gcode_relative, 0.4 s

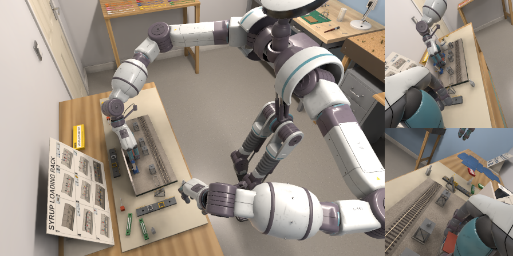R 728 -20 931, -3 -1 -100, -9 100 -1, 32, tips 21 31 153, 30 84 154, 6 84 155. L 541 400 1082, 0 0 -100, -42 91 0, 51, tips 22 -22 153, 30 -93 155, 6 -94 155. Base. Camera 686 809 1958, -21 -64 -74, -95 31 -1

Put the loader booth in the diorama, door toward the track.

T1 G91 G1 X1.1 Y-0.3 Z-0.1 A0.0 B0.0 C0.0 S35.7
T1 M100 (thumb) -0.1 -5.2 0.2
T1 M100 (index) 0.0 3.2 0.1
T1 M100 (middle) 0.0 2.3 0.2
